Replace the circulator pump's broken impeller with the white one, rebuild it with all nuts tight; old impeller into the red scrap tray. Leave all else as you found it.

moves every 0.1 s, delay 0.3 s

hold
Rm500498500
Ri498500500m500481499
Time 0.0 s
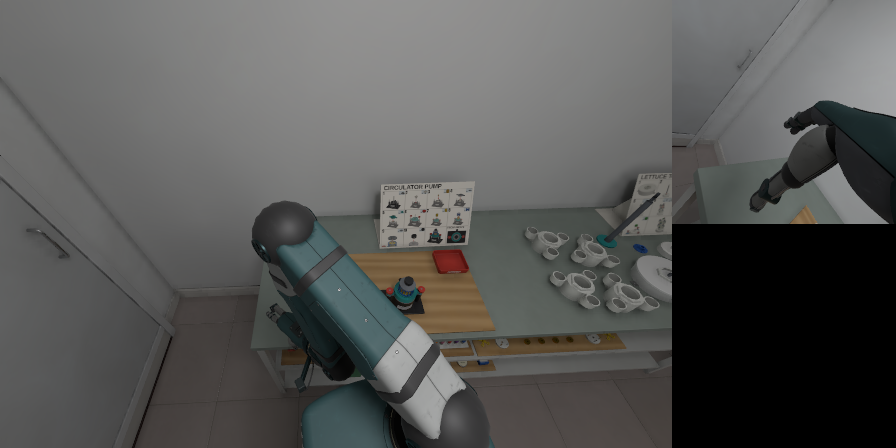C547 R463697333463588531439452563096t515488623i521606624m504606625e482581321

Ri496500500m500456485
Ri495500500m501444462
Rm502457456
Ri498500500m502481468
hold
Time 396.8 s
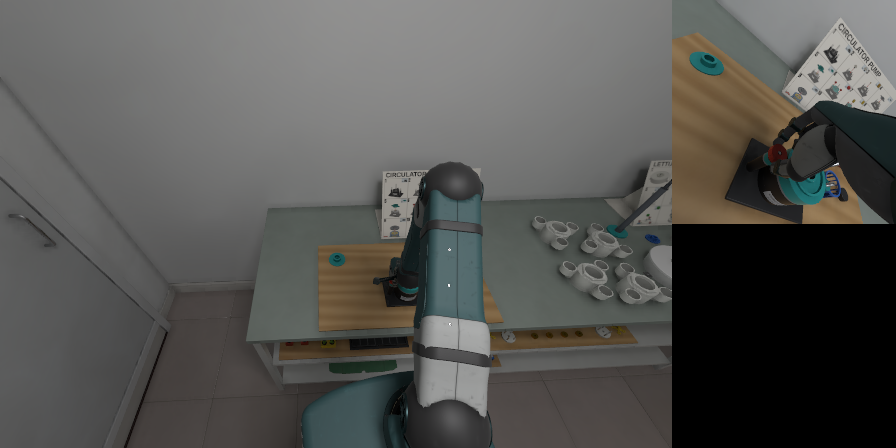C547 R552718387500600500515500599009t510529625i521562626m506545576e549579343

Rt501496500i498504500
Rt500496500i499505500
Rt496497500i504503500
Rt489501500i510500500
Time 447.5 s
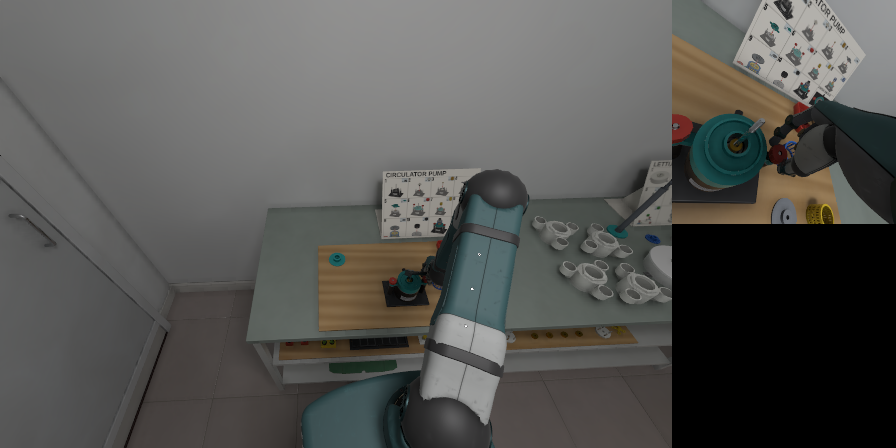C547 R581717388500600500537500593001t500535624i529558624m507545569e566579339

Rt512508498i494494497
Rt512509497i493493496
Rt512509497i493492497
Rt512511497i495491497
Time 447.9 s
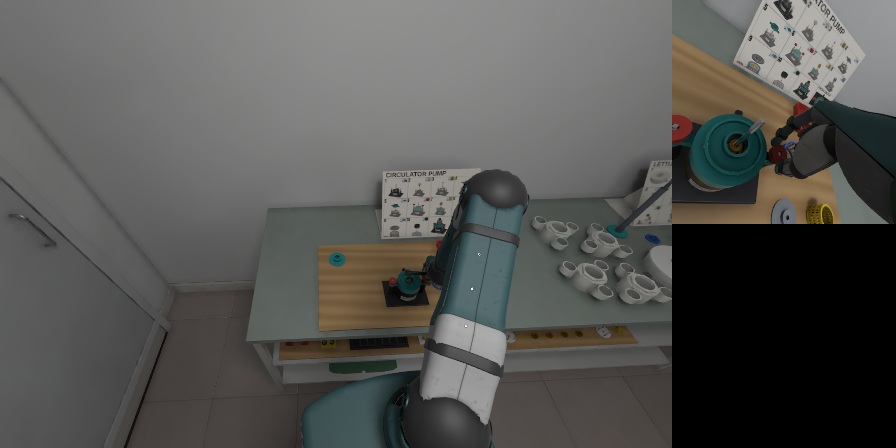C547 R581717388500600500537500593005t504533624i526560625m507545569e566579339

Rt510512496i497490497
Rt508512496
Rt503498499i498502500
Rt502495500i499505500
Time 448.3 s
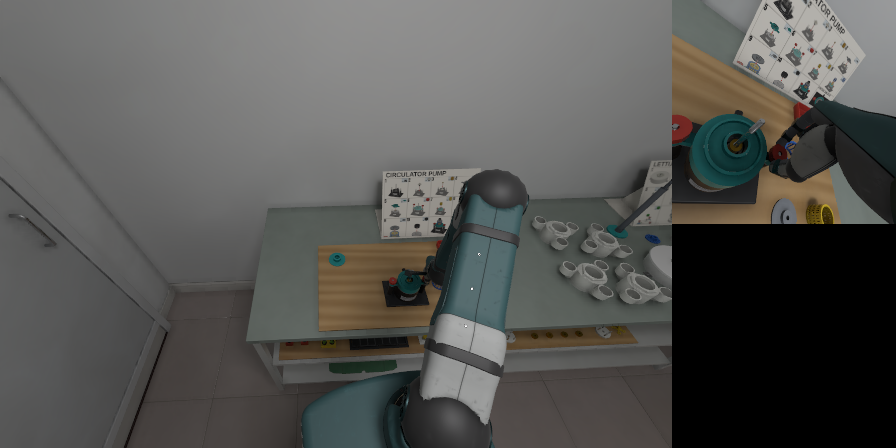C547 R581717388500600500537500593010t512530625i517564625m507545569e566579339

Rt500496500
Rt494498500i505503500
Rt487502500i512498500
Rt484506500i515494500
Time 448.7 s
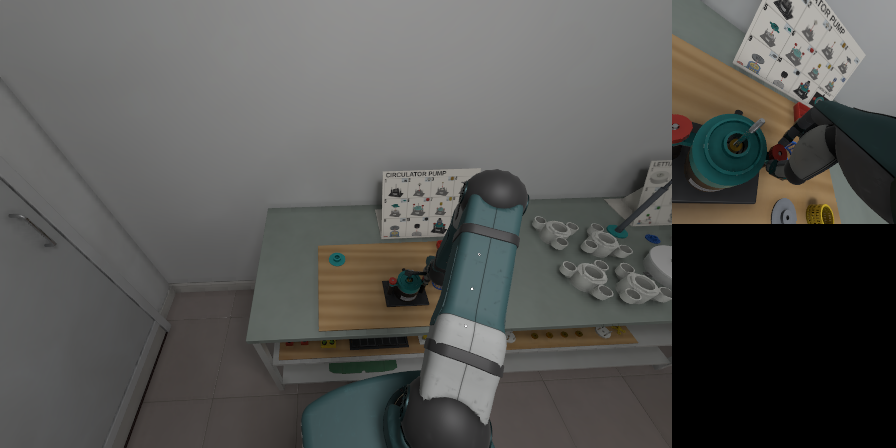C547 R581717388500600500537500593015t516527624i515567625m507545569e566579339

Rt488508500i512492500
Rt497509500i504491499
Rt505511499i496489498
Rt509512499i493488497
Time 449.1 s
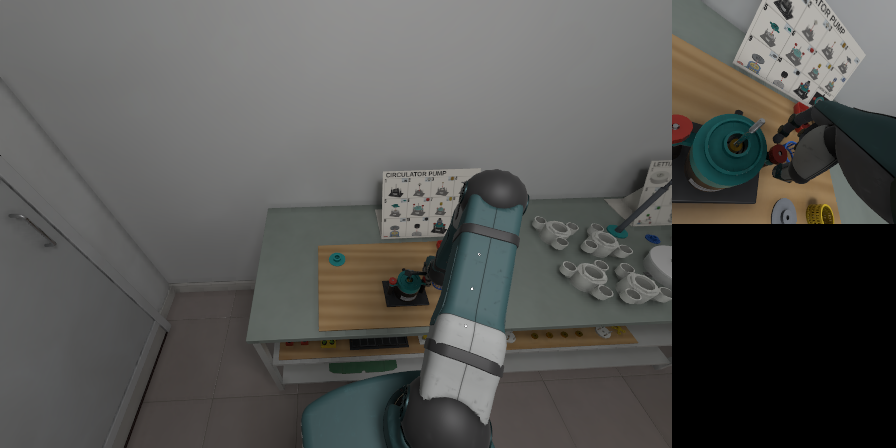C547 R581717388500600500537500593012t502528624i528565625m507545569e566579339

Rt510508500i494492498
Rt510507499i495493497
Rt511507498i495494497
Rt511508498i495494497
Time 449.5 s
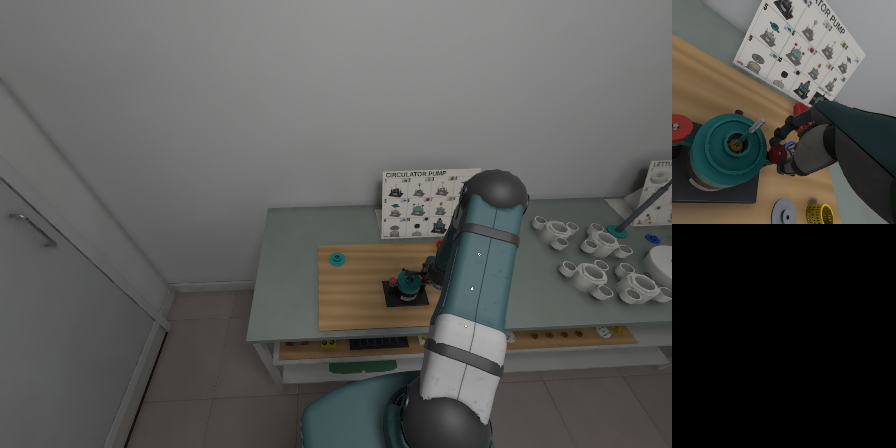C547 R581717388500600500537500593001t501535624i528558625m507545569e566579339

Rt511509497i494493497
Rt512510497i494492497
Rt512510496i494491496
Rt511511496i495490496
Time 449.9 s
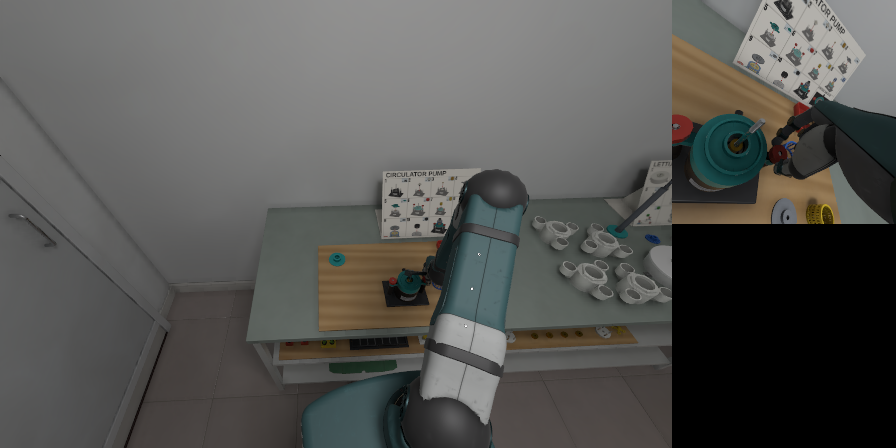C547 R581717388500600500537500593006t505532625i525561625m507545569e566579339

Rt509512496i497490497
Rt504499500i498501500
Rt502496500i499504500
Ri499505500
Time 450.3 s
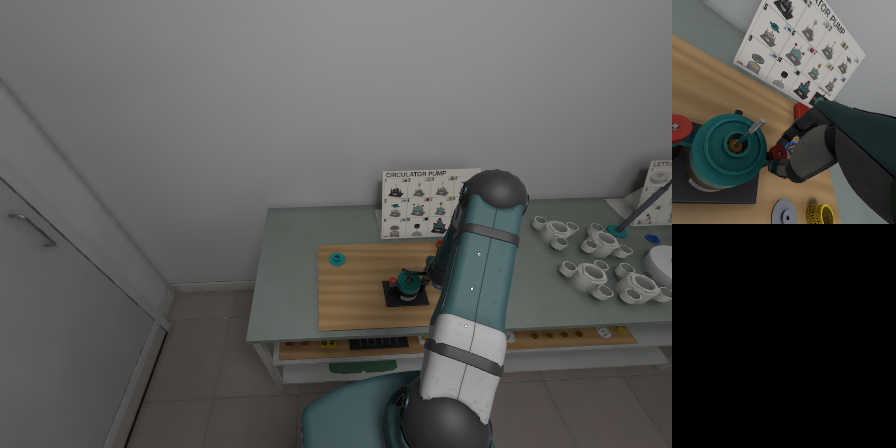C547 R581717388500600500537500593010t514529624i516564625m507545569e566580339

Rt496497500i503503500
Rt489500500i510500500
Rt484505500i515495500
Rt485508500i514493500
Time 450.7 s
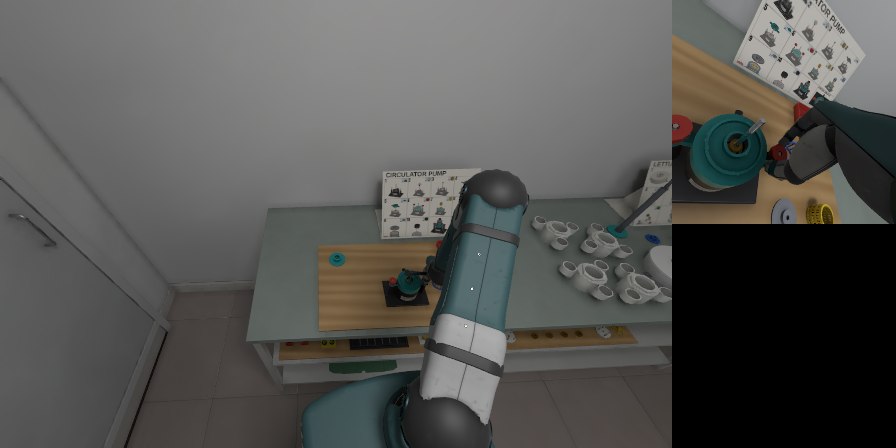C547 R581717388500600500537500593016t517526624i515568625m507545569e566579339

Rt493509499i507492499
Rt502510499i499490498
Rt508512498i493488497
Rt511508500
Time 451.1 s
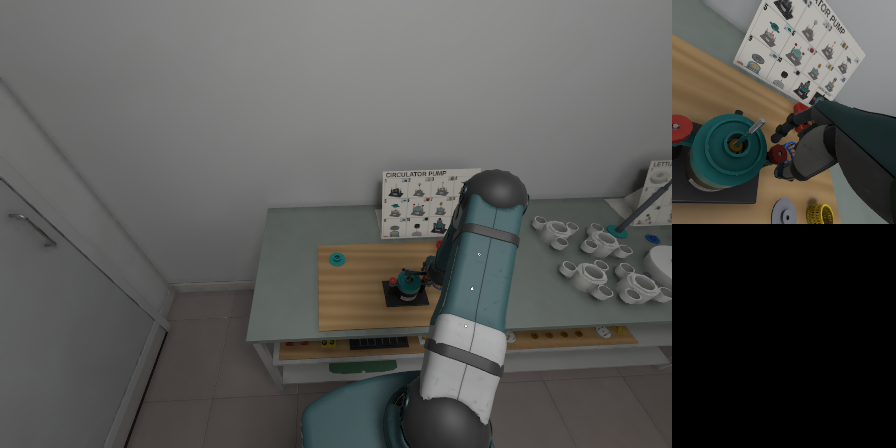C547 R581717388500600500537500593009t500530625i531564625m507545569e566579339

hold
Rt510507499i495493497
Rt511508498i495494497
Rt512508497i494494497
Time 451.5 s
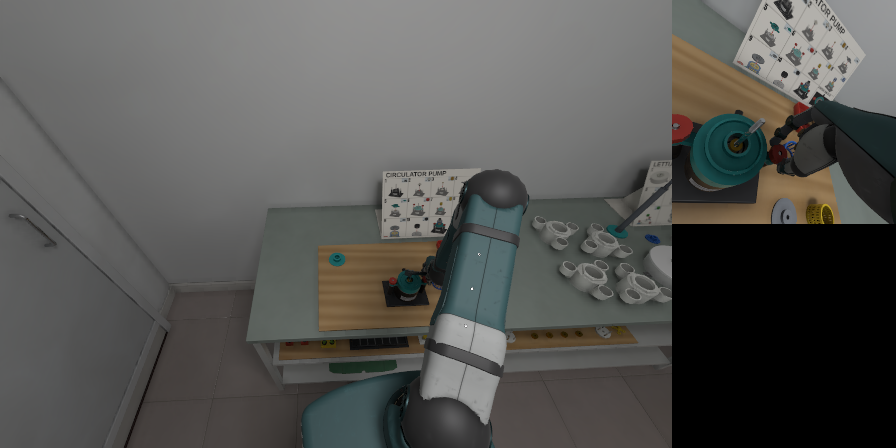C547 R581717388500600500537500593002t501535624i528558625m507545569e566579339

Rt512508497i493493497
Rt512510497i493492497
Rt511511497i494491497
Rt509512496
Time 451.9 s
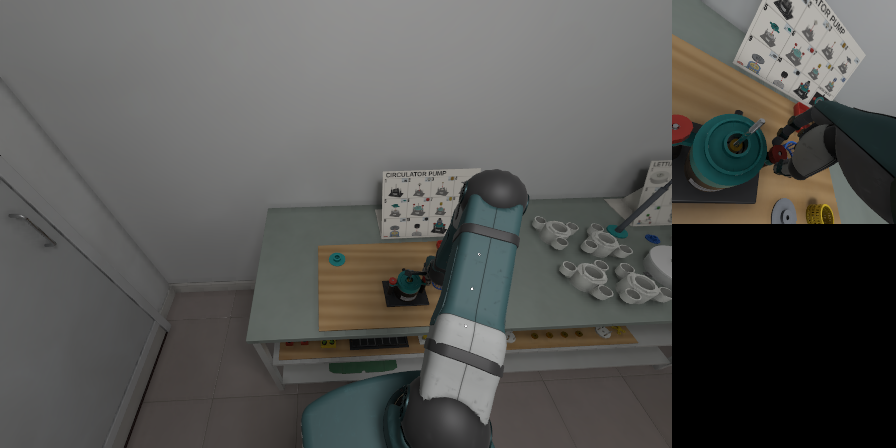C547 R581717388500600500537500593007t506532624i524562625m507545569e566579339

Rt505500499i498501500
Rt503498499i499503500
Rt502496500i499505500
Rt499496500i501504500
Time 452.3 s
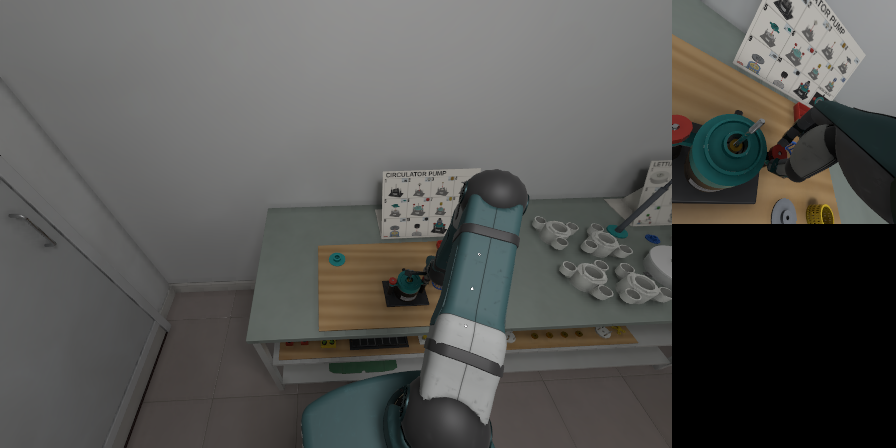C547 R581717388500600500537500593010t514529624i515564625m507545569e566579339

Rt492498500i507501500
Rt485503500i513497500
Rt484507500i515493500
Rt489509500i510492500
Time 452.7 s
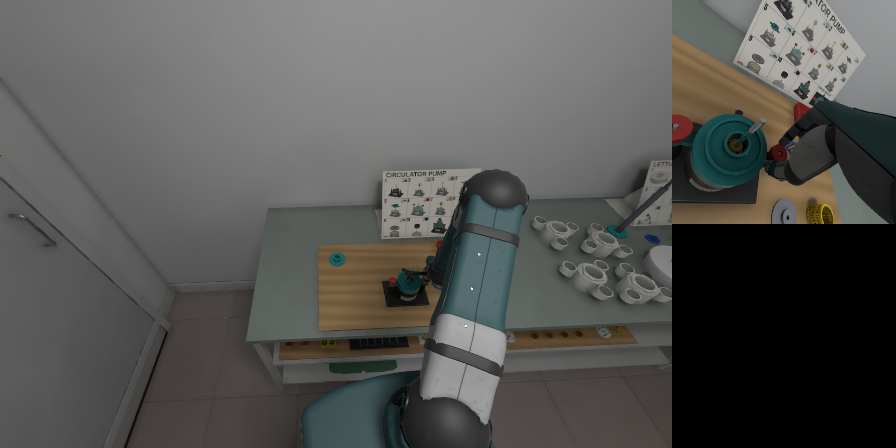C547 R581717388500600500537500593017t516525624i515569625m507545569e566579339

Rt498510500i502491499
Rt506512499i495489497
Rt510512498i493488496
Rt511507499i495493498
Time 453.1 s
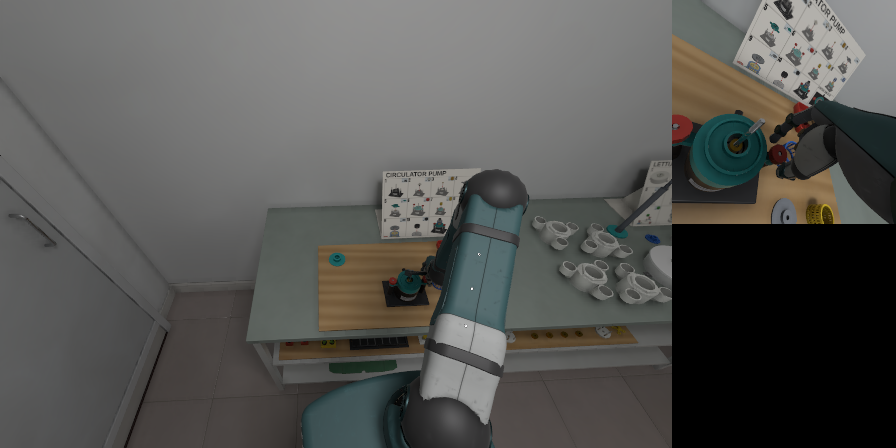C547 R581717388500600500537500593007t499532624i531562626m507545569e566579339

hold
Rt511506499i495493497
Rt511507498i494493497
Rt512508497i493493496
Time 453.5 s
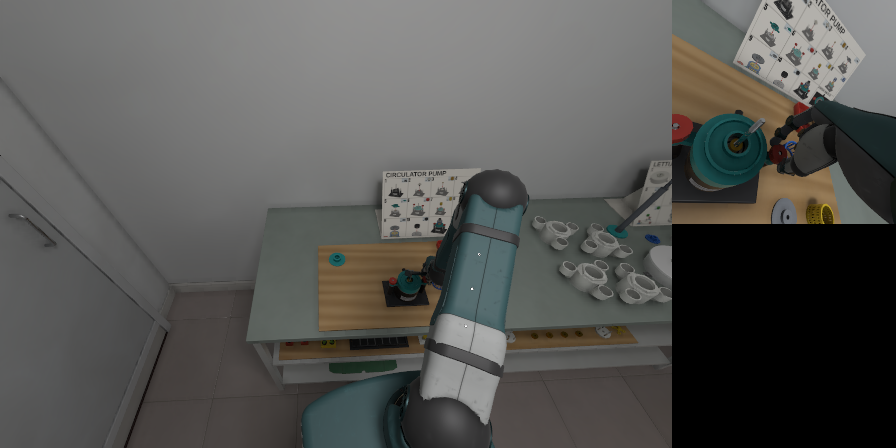C547 R581717388500600500537500593002t501535624i528559625m507545569e566579339

Rt512509497i493492497
Rt512510497i494491497
Rt511511497i496490497
Rt509512496
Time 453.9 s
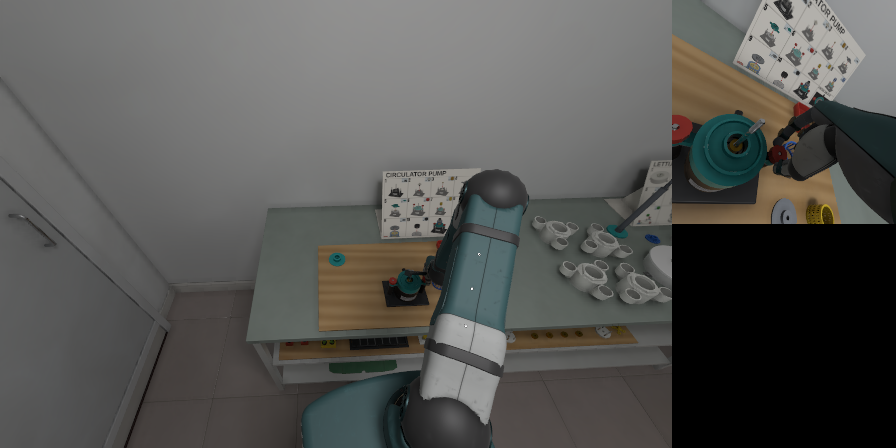C547 R581717388500600500537500593008t507531624i522562625m507545569e566579339

Rt504499500i499502500
Rt502496500i499505500
Rt501496500i499505500
Rt495497500i504503500
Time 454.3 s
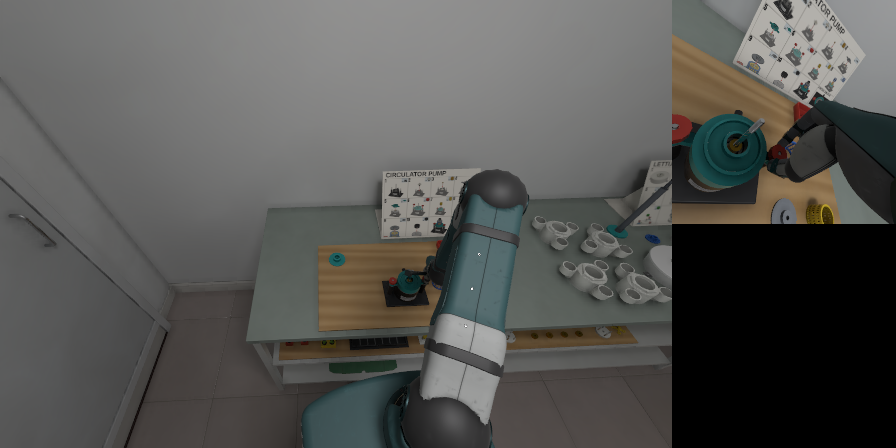C547 R581717388500600500537500593011t515529624i515564625m507545569e566579339

Rt488501500i511499500
Rt484505500i515494500
Rt486508499i513493499
Rt495509499i505492499
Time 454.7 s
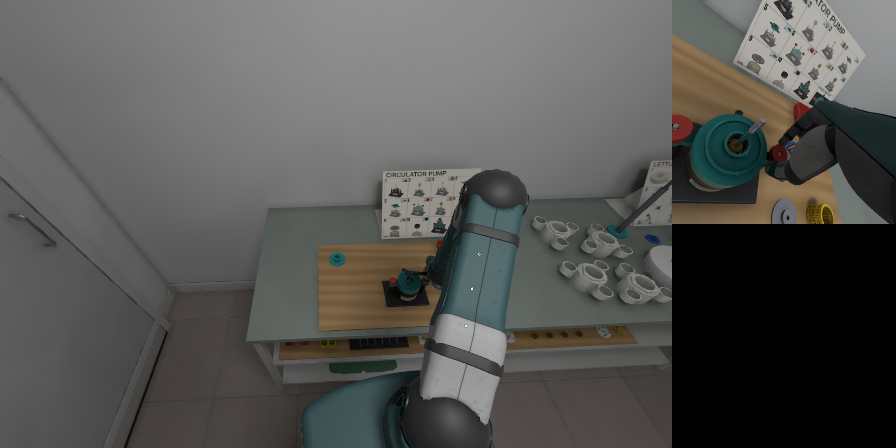C547 R581717388500600500537500593017t513525624i517569626m507545569e566579339

Rt504511499i498490498
Rt509512499i493488497
Rt510508500i494491498
Rt510507499i495493498
